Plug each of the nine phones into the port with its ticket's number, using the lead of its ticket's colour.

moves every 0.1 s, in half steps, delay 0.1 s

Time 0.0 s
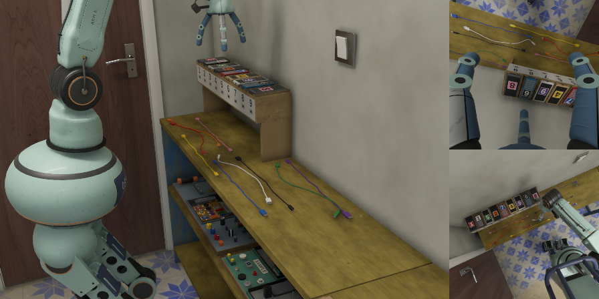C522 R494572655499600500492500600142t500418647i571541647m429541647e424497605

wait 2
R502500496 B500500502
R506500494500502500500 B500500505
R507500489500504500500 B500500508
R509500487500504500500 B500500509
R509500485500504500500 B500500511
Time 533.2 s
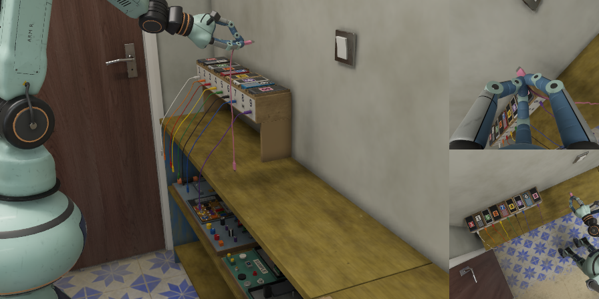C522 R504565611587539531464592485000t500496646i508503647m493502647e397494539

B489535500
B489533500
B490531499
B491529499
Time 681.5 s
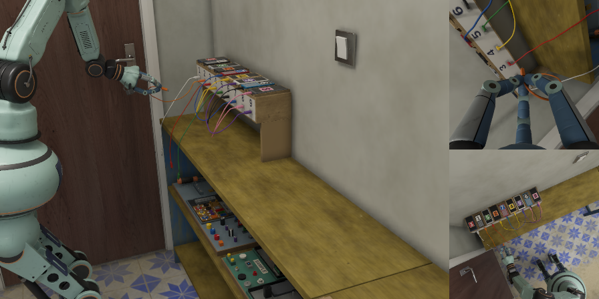C522 R429623733583543535445553565000t500492647i508504648m494502647e369518672

R561460486463472462500
R571472489465476462500
R580478491467480460500
R580488495472486464500
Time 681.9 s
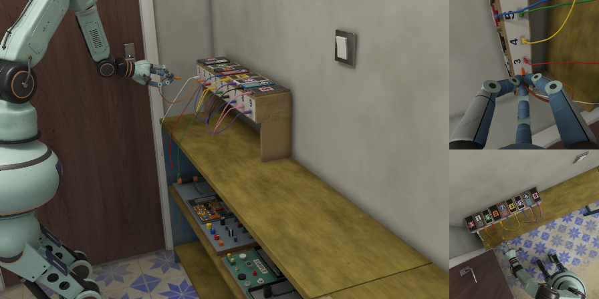C522 R445616731586529542455581537000t500492647i508504648m494502647e377519668

R578494501476490470500
R570496503480492477500
R563500506487494485500
R551502511493496490500
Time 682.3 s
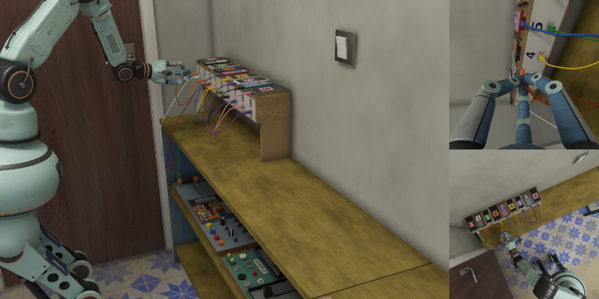C522 R460615732588521544468592521000t500492647i508504648m494502647e385525668

R545504513
R535506512
R527504510500500500500
R518502507
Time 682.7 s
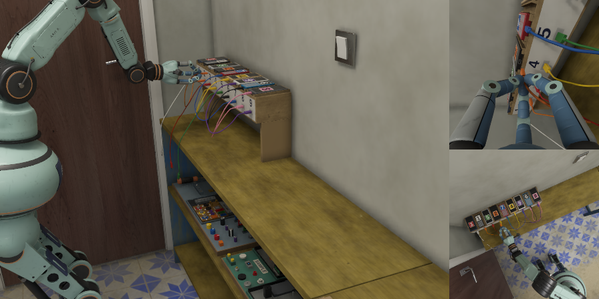C522 R469616734588519544470593520000t500492647i508504648m494502647e389529669

R510502503
R504502502
hold
hold
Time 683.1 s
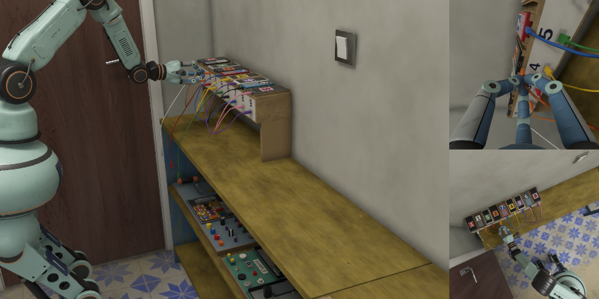C522 R470616735588519544470593520000t500492647i508504648m494502647e389530669

hold
hold
hold
hold
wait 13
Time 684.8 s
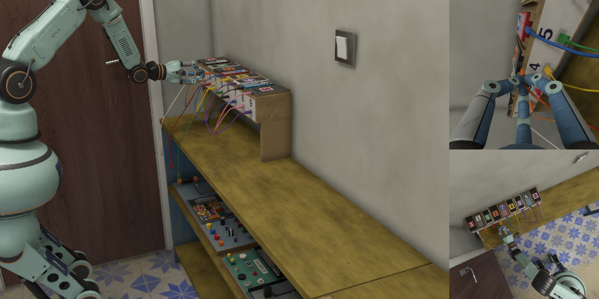C522 R470616735588519544470593520000t500492647i508504648m494502647e389530669

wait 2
R502500500
R504500502
R506500502502502498500
R508498503502504496500
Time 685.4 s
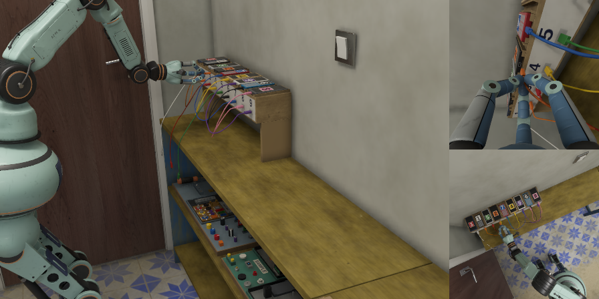C522 R471616735588518544470593520000t500492647i508504648m494502647e390530669

R508498503502504496500
R508500503502504496500
R508502503
R508500503500502496500
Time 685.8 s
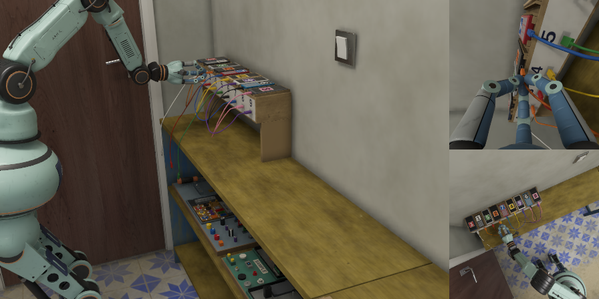C522 R473616736590516542473594522000t500492647i508504648m494502647e390532671

R506500504
R504502504
R504502504
R504500504
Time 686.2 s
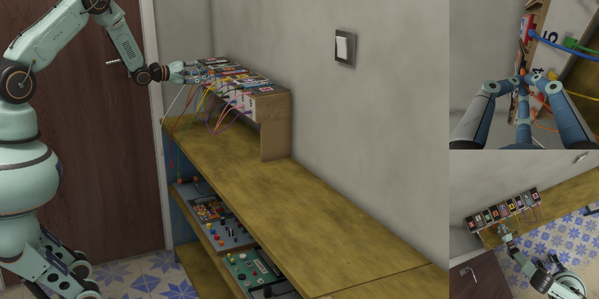C522 R474616736590515541475594522000t500492647i508504648m494502647e391533671

R504500504
R504500504
R504500504
R504500502
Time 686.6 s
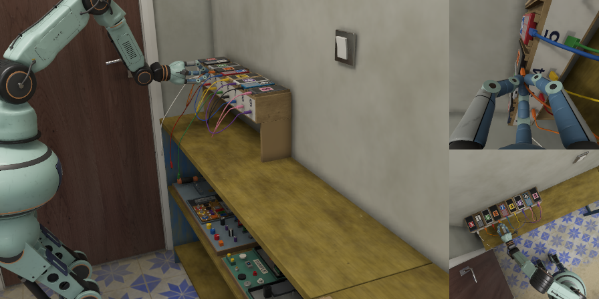C522 R475616737590515541475594522000t500492647i508504648m494502647e391534672

hold
hold
hold
R504500502
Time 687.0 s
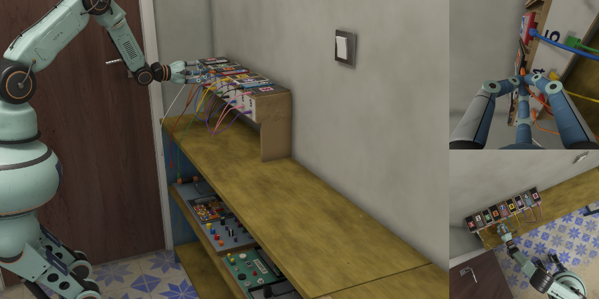C522 R475616737590515541475594522000t500492647i508504648m494502647e391534672

hold
R506502502
R508500501
R508500503
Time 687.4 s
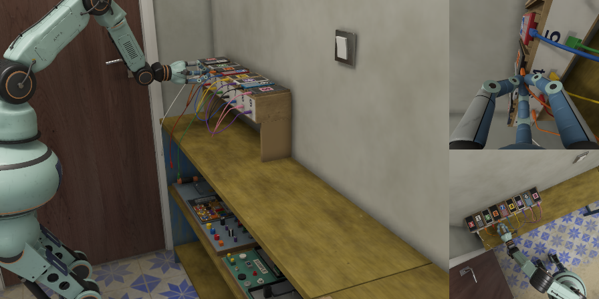C522 R476616737590515541475594522000t500492647i508504648m494502647e391534672

R508500503
R510500505
R512500505
R514500505t500506497
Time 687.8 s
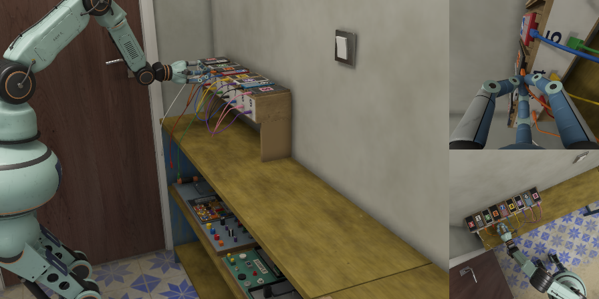C522 R476616738590515541475594522000t500492647i508504648m494502647e392535672

R516500507t500507497i487493493m510495494
Rt500508496i486492492m511494493
R516502507t500509495i485492491m512494492
Ri484491491m514493492
Rt500510495i483490490m515492491
hold
Rt500512494i481489488m517491489
hold
R510500505t500509495i484491490m513493491
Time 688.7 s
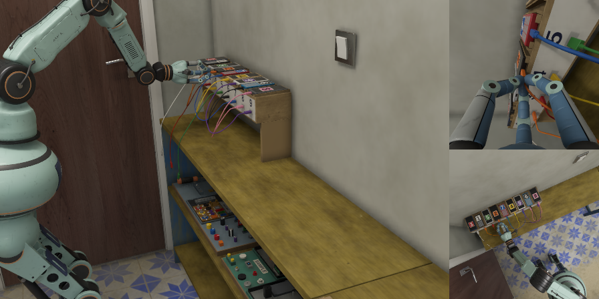C522 R477616738590515541475594522000t500493646i508504647m494502647e392535672

R502500502t500499498i496498495m502500496
R502502502t500490500i507504498m491506499
Rt500488501i510506499m489508500
R500500500t500488502i511506501m488508502
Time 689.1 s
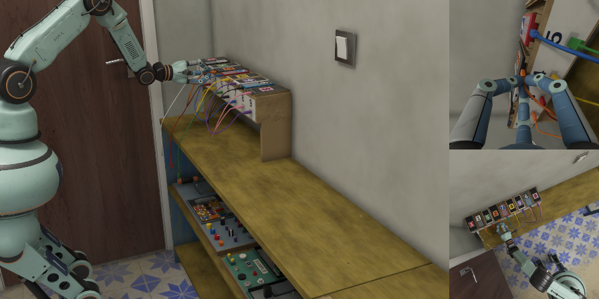C522 R477616738590515541475594522013t500484646i512507645m488507645e392535672

R494498498t500495501i506503502m494504502
R489490493t500499500i502501501m498501501
R485478487
R475468480
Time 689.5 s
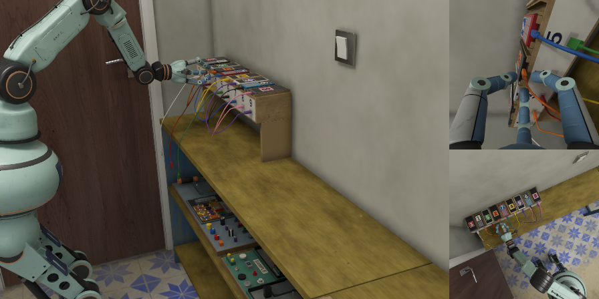C522 R475614736590515541475594522025t500479647i518510647m483510647e390532670

R464462474
R472470478
R489486491
hold
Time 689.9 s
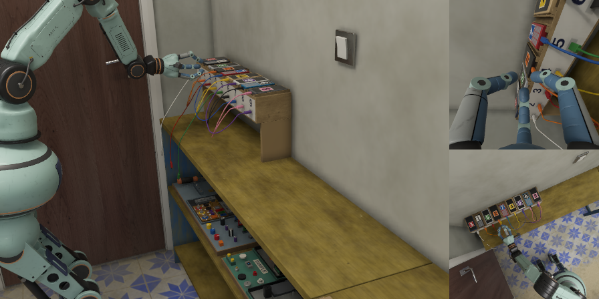C522 R469608732590515541475594522025t500480647i518510647m483510647e387525667

hold
R490500497502502502500
R477500491504502506500
R461500487505502512500
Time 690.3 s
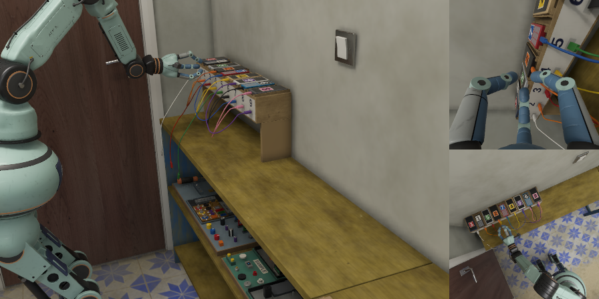C522 R467608732590516541473593524025t500480647i518510647m483510647e386524667

R449502483507502516500
R433506482513506521500
R419514487518510529500
R412524496524514534500
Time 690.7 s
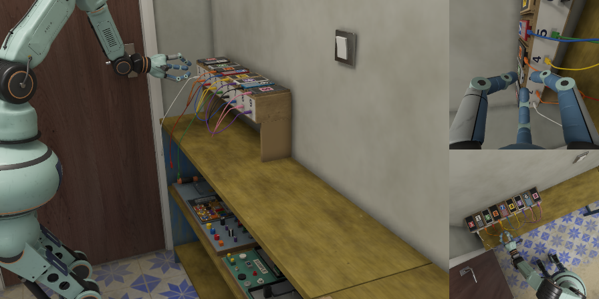C522 R453610728588526539460585534025t500480647i518510647m483510647e378518665

R410532504528518536500
R411542516533522540500
R412548526537526542500
R416552528537528542500
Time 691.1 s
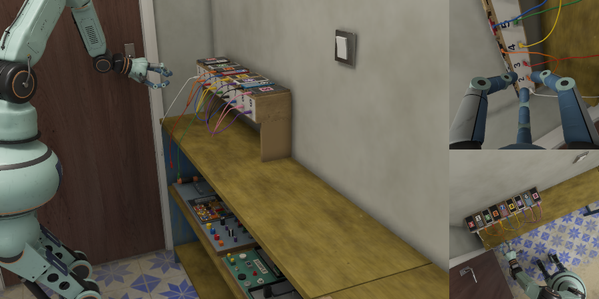C522 R434619731585542533447560559025t500480647i518510647m483510647e370516668

R416554530539528544500
R424554533539530542500
R432554535539534540500
R446554534537536538500
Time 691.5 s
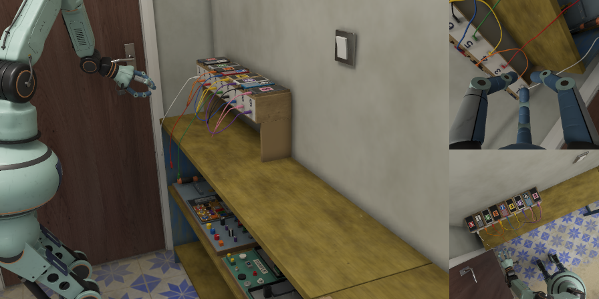C522 R417631737577557529452523584025t500480647i518510647m483510647e364519675

R456556535536538536500
R468554538536540532500
R477556540534544530500
R481558539534546530500
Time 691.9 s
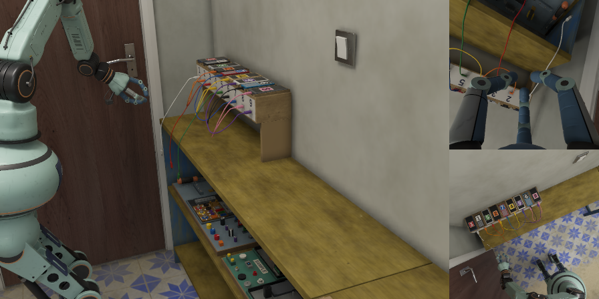C522 R409643745570568522479489597025t500480647i518510647m483510647e362527683

R483554539534544528500
R483554539534546530500
R483556539534546530500
R484556537534546528500
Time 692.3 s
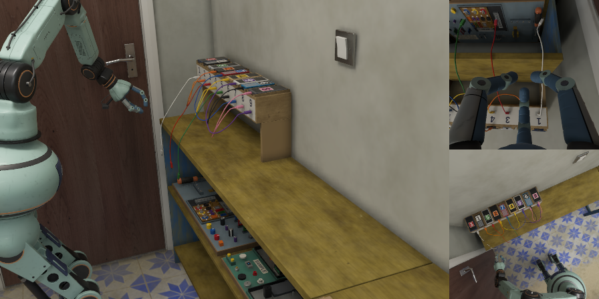C522 R405656753562577517518465592025t500480647i518510647m483510647e362537690

R488554533534546528500
R496548528534548528500
R502544524532548526500
R507544518528548524500
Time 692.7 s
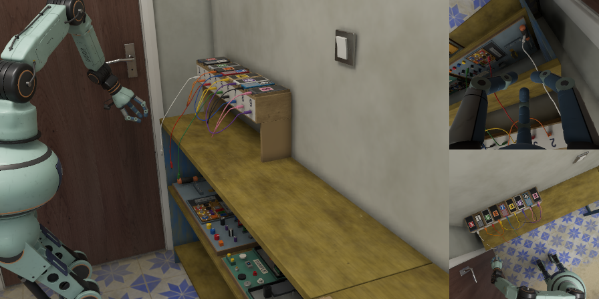C522 R403667760552584516556452567025t500480647i518510647m483510647e364546695

R513542513526546522500
R517542509523538518500
R516548507519532515500
R516552505511522511500
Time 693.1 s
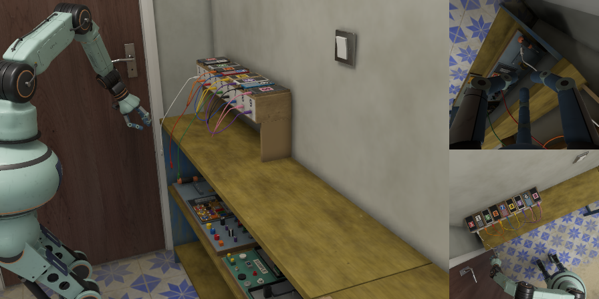C522 R406677762545588516580453538025t500480647i518510647m483510647e368554697

R514552507507514508500
R514548505504506504500
R512542503
R506528504
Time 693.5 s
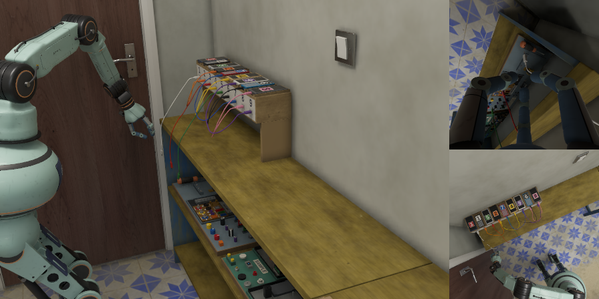C522 R409687763542589516584455531025t500480647i518510647m483510647e370564699

R502518502
R502508500
R502504500
hold
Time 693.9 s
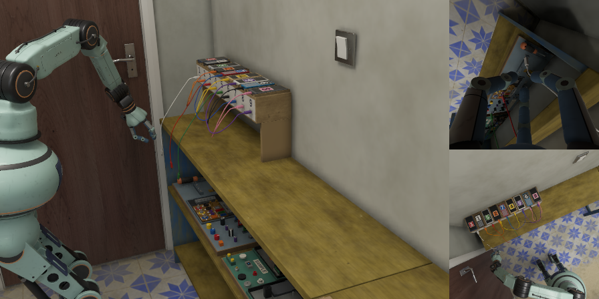C522 R409690763542589516583455531025t500480647i518510647m483510647e371566699

hold
R502504500502500500500
R504512500504500502500
R510522499508500501500
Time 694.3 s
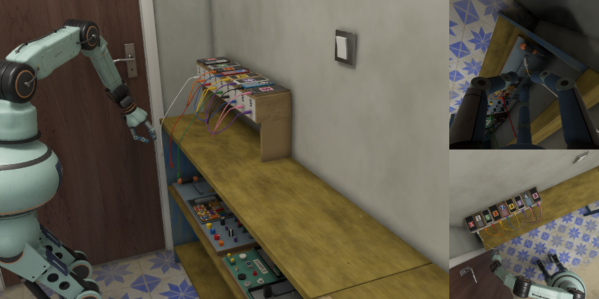C522 R410691763542589517584454531025t500480647i518510647m483510647e371567699

R516530501514500503500
R518534501516500505500
R518536501516500505500
R518536501514500503500
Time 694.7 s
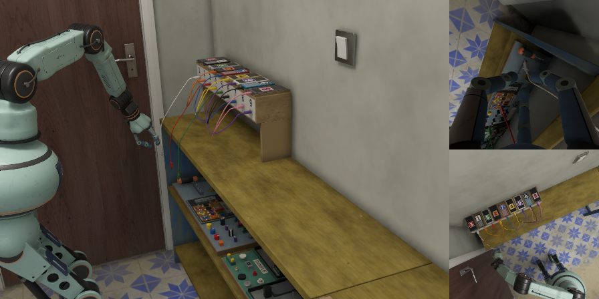C522 R413698764540588527585454525025t500480647i518510647m483510647e375572698

R516532503512500503500
R518524503510500503500
R518516505508500501500
R518512507
